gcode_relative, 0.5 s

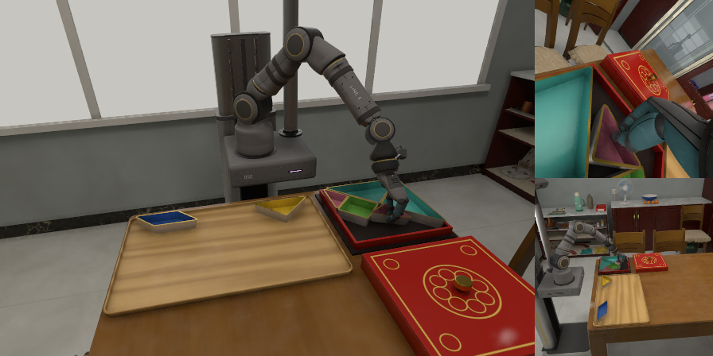R 485 282 828, -5 -5 -100, 100 5 -6, 0, tips 14 34 103, 14 46 105, 4 42 105. Base. Camera 1102 -144 1324, -87 15 -48, 19 98 -4

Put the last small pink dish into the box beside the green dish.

G91 G1 X-0.4 Y0.0 Z-2.3
M100 (thumb) -1.2 -0.7 0.9
M100 (index) -0.8 -1.0 -0.7
